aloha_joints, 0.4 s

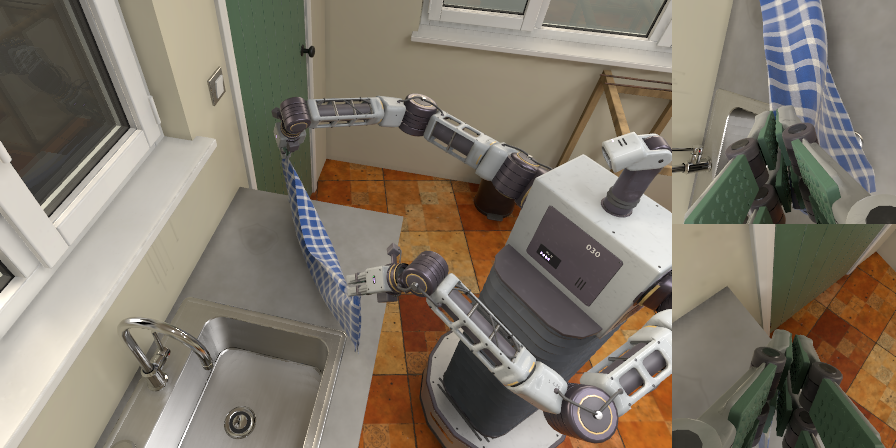R joints 113 78 -100 74 61 -101 88, 518 -778 1164, -3 -49 -87, -99 16 -6, 2. L joints 79 6 -64 85 67 -70 -35, 606 -226 1161, 32 -61 -72, -86 14 -50, 2. Torso joints 362. Camera 974 276 2090, -35 -56 -75, -85 52 1
[1.375, 0.105, -1.116, 1.480, 1.174, -1.220, -0.617, 0.02, 1.979, 1.368, -1.737, 1.283, 1.057, -1.767, 1.539, 0.02, 0.362]

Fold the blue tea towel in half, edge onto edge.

[1.363, 0.050, -1.079, 1.237, 1.267, -1.065, -1.123, 0.04, 1.983, 1.518, -1.673, 1.495, 1.095, -1.918, 1.839, 0.00, 0.362]
